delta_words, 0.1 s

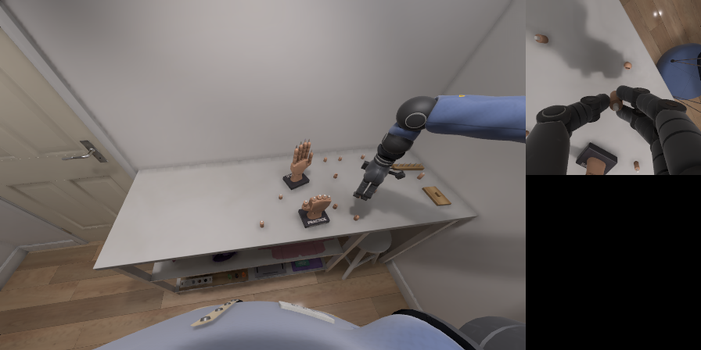R 415 604 444, 0 100 1, -51 1 -86, 7, tips 0 -16 176, 15 13 178, -15 15 177. Base. Camera 1608, 0 75 67, 100 1 0

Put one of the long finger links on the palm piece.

R left 52 up 61 near 10 tipnear 1 ccw 20 close 7t500503499i500496499m500497500 B500500500
